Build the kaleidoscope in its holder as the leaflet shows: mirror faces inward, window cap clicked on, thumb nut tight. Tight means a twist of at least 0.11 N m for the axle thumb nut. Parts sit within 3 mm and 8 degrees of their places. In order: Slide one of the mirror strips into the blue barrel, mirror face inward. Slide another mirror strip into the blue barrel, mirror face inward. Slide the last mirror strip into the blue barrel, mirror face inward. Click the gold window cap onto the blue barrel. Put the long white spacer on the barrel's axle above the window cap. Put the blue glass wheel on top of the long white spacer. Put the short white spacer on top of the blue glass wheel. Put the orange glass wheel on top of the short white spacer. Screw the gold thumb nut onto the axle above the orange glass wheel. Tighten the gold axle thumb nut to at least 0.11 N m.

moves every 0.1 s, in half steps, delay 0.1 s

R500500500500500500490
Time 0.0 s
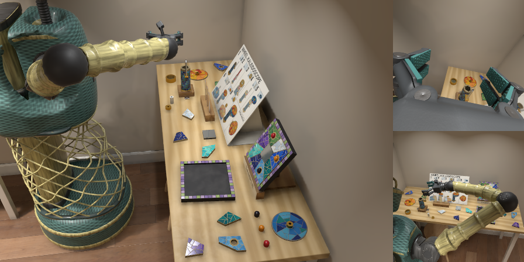C538 R464667622488524596599506511112e413617468

R514512493490500499500
R536528481474498495480
R553540471460496494500
R563550465452496494482
R570554461449498491500
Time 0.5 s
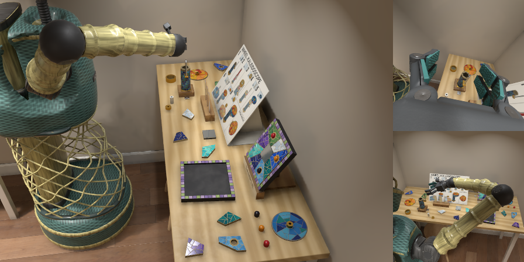C538 R473674617487544589599505512084e411605477

R575556458447498490484
R575554460446498492500
R574556464446498492484e518428643
R574558464445498490500e523442647
R574558462445498490484
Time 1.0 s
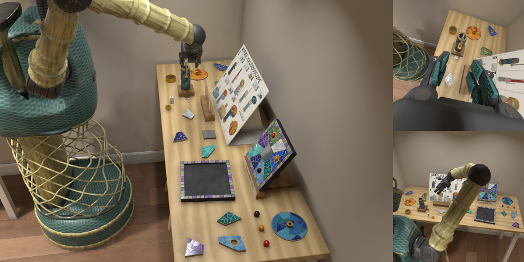C538 R493689605490581558599503513047e413582509

R567558466447498490500
R557562472447500490487
R548560475451500491500
R539554479457500491497
R527548484465500493500
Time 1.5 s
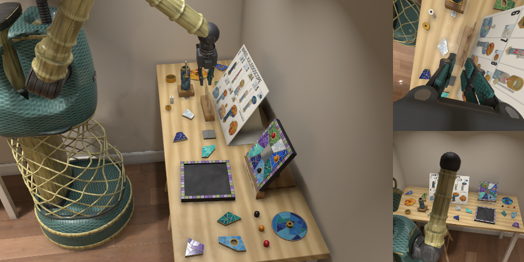C538 R510705596497599514599501513021e422575551

R517538492477500494500
R507524496488498497500
hold
hold
hold
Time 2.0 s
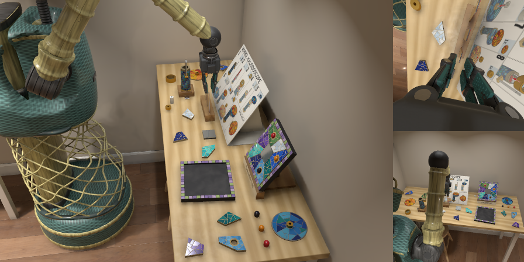C538 R513712594500600500599500514020e425577569

R499502502
hold
hold
hold
hold
R503526497500502500494e516512496
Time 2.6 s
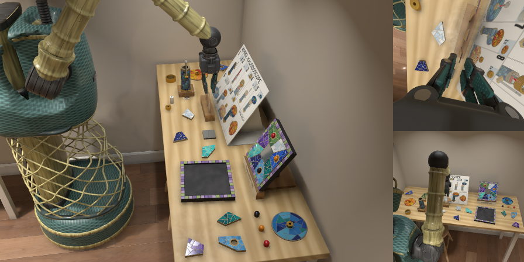C538 R513713594500600500599500514020e425577569

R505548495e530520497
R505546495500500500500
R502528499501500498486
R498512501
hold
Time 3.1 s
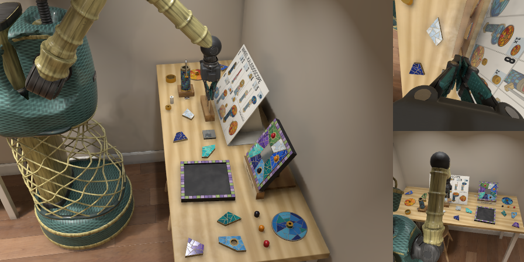C538 R514722593500600500599500513002e430581569

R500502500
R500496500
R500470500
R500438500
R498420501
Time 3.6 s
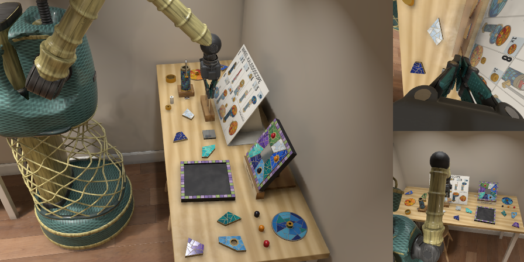C538 R514717593501600500599499513004e429579569

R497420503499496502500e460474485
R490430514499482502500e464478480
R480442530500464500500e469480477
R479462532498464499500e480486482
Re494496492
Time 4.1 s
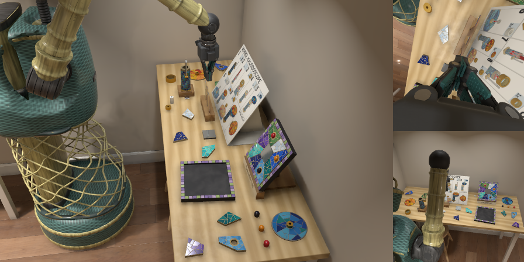C538 R511698598501600500595499530000e418572565

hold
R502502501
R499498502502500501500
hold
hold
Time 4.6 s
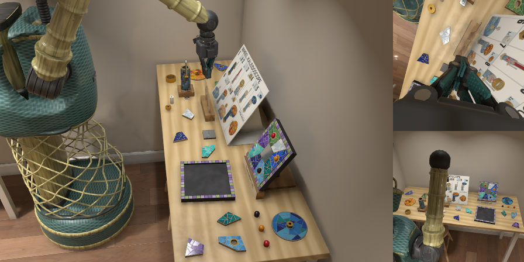C538 R510698599500600500594500534000e417572564

R505524489500512500510
R509544480500524500518
R514554479500526500500
R516550479500522500500
R510540486500514500500
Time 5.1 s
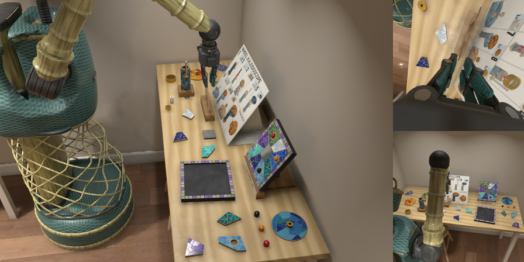C538 R513707595500600500598500519018e421574566

R503530495500508500500
R501516498
R500504500498500499503
hold
hold
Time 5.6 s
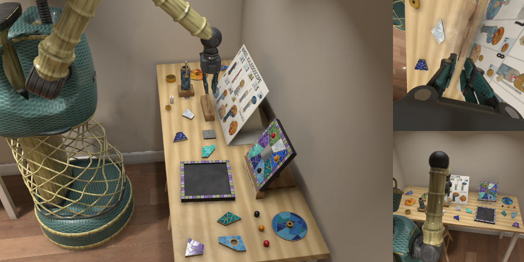C538 R514712593500600500599500514021e426577569

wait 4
R500498500
hold
hold
hold
R498518501500500500495
R498536501500500500493e518512494
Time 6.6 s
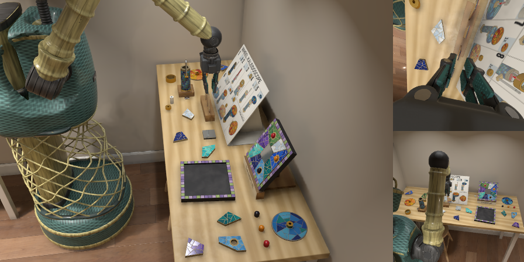C538 R514713593500600500599500514021e425577569

R499536502e520514495
R500528500e514510502
R498520499e510508503
R498514501500502500486e506504502
R500508500e504502501
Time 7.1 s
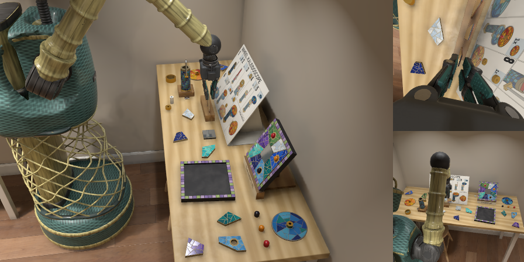C538 R513721593500600500599500513011e430580569

hold
hold
R500496500
R500470500
R500440500
R498420501
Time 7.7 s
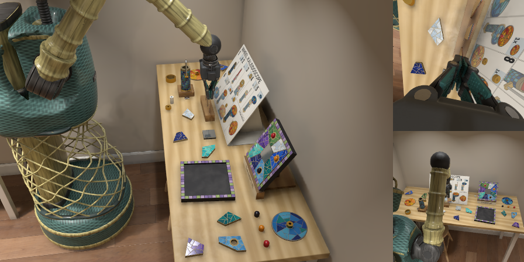C538 R513719593500600500599500513002e429579569

R497418503500496500500
R492426514500482500500
R482438530500464500500
R469446548500444500500e474484464
R459454560500430500500e479488455
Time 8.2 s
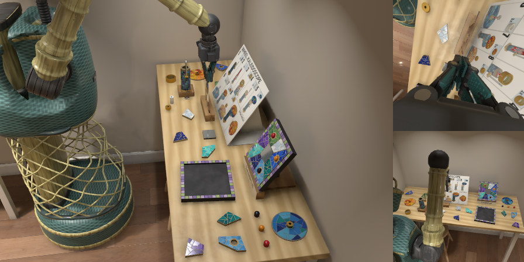C538 R511698597500600500596500527002e417572566

R454458564500424500500
R449464567502422501500
R444468570501422502500
R440472571500420500500e497500464
R438476570500422500500
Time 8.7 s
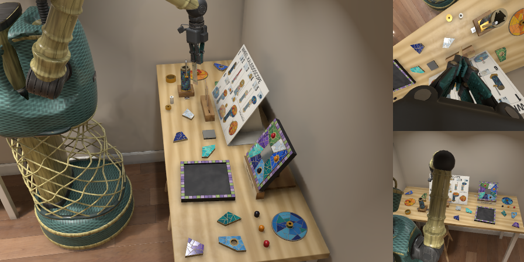C538 R498687615500600500554500584002e412569556

R439478573502422501500
R452480580501422502500
R466484588499422502500e542524497
R488490592500428500500
R505494592502436501500
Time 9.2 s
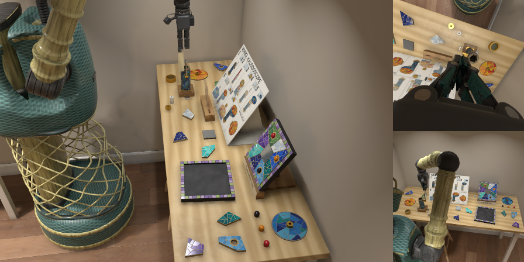C538 R484682636500600499481501598002e416572552

R510498581502448501500
R510502563502460501500
R508508539502476501500
R503512519501488498500
R502508509501494498500
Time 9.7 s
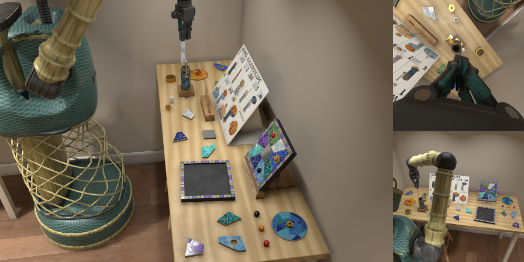C538 R486682655499600500440500580002e428579560

R499502502
hold
hold
R499512498498502499500e505502503
R499522498496504499500e504502509
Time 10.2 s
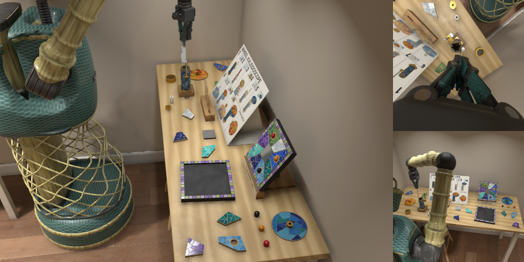C538 R486683656500600500438500578002e429579560

R501522498e501502511
R500516500e502502507
Re503502503
hold
hold
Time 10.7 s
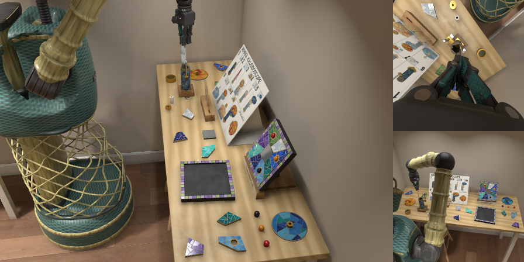C538 R486687656501600498439502579002e430580562

R500534500
R500570500e523518516
R499586502e527524522
R500584500498500499500e529524524
R498576499e525522523
